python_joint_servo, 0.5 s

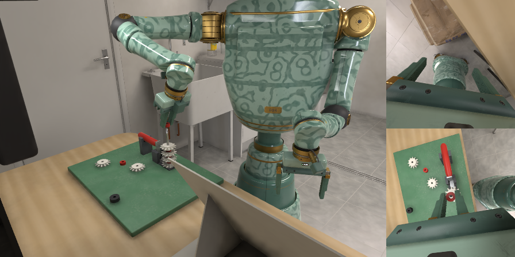R joints 104 61 -120 125 123 -116 47, 314 -348 190, -24 -35 -90, -83 56 0, 21. L joints 19 -4 -26 94 56 -139 80, 403 81 30, 0 0 -100, 0 -100 0, 110. Torso joints 389. Camera 1134 -51 538, -89 -22 -40, -23 97 -4
right.servo_j([1.821, 1.072, -2.099, 2.188, 2.149, -2.028, 0.820])
right.gripper.move(0.021)
left.servo_j([0.327, -0.071, -0.449, 1.644, 0.979, -2.433, 1.400])
left.gripper.move(0.110)
torso.move(0.389)

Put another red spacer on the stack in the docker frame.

right.servo_j([1.783, 1.065, -2.096, 2.171, 2.106, -2.001, 0.805])
right.gripper.move(0.016)
